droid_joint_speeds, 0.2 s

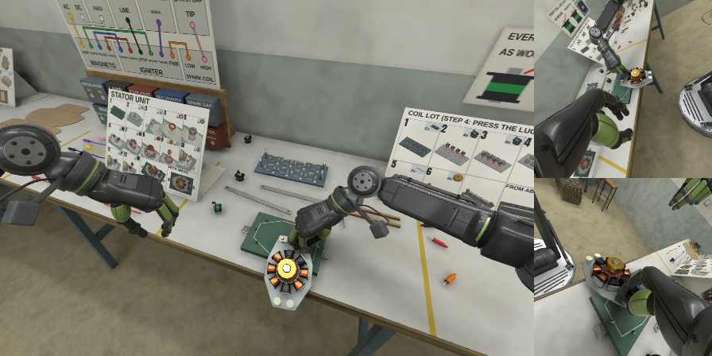R joints 72 35 -84 88 108 -64 -62, 450 -63 855, 0 1 -100, -26 96 1, 0, tips 13 58 117, 22 49 123, 7 65 124, -10 42 57, -22 42 51. L joints 124 81 -118 123 116 -60 -33, 360 254 1005, -1 1 -100, -36 93 1, 24, tips 15 -27 124, 24 -66 125, 6 -66 126, -10 -41 66, -21 -39 60. Torso joints 405. Base. Head 6 41. Camera 105 10 1382, 75 7 -66, 10 -100 0

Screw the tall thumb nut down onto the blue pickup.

[0.00, -0.02, -0.01, -0.02, -0.01, -0.03, -0.05, 1.00, -0.007, -0.082, 0.036, 0.011, 0.057, 0.021, 0.002, 0.031, 0.014, -0.002, -0.006, 0.012, 0.001, -0.002, 0.010, 0.00, 0.00, 0.00, 0.00, 0.00, 0.00, 0.00, 0.75, 0.000, 0.000, 0.000, 0.000, 0.000, 0.000, 0.000, 0.000, 0.000, 0.000, 0.000, 0.000, 0.000, 0.000, 0.000, 0.000, 0.000, 0.000, 0.00, 0.00, 0.00]
